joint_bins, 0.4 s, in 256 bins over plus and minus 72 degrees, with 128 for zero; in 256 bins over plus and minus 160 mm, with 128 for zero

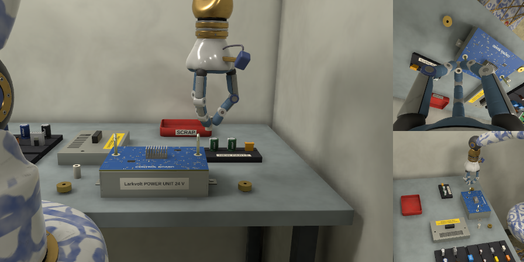R joints -2 21 -25 105 10 56 -136, 468 -139 127, 0 0 -100, -31 95 0, 9, tips 0 -12 146, 10 6 147, -12 7 146. Torso joints 466. Base. Camera -151 -278 274, 93 25 -26, 26 -97 2

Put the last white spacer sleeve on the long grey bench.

140 148 130 120 138 118 113 0 128 129 128 126 127 127 129 127 127 129 128 128 128
